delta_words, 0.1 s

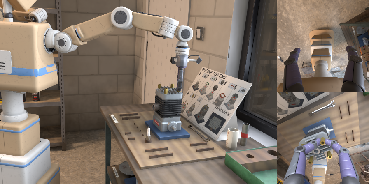R 195 294 1170, 0 100 0, -11 0 -99, 7, tips 0 -12 146, 0 12 146. L -534 316 1562, 0 100 0, 98 0 -18, 126, tips 0 75 146, 0 -74 147. Base. Camera 529, 1 27 96, 100 -4 0

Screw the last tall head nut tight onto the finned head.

R left 1 cw 30 close 7t500512495i500482492 B500500500
